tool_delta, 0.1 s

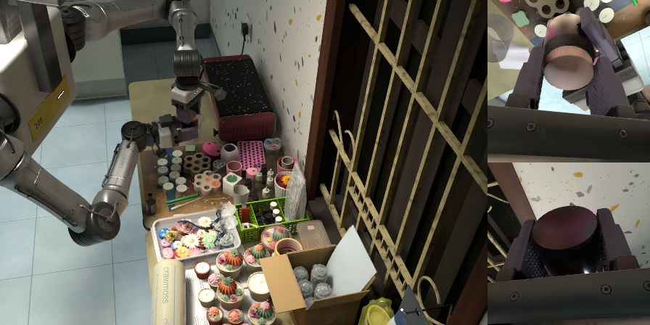R -130 1077 1360, 95 0 32, -32 1 95, 52. L -134 1027 1359, 0 100 0, -50 0 -87, 45. Base. Camera 1279, 2 67 74, 100 -3 0

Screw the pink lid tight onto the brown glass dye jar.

R499500500498500500486 L500500501500500516494 B500500500
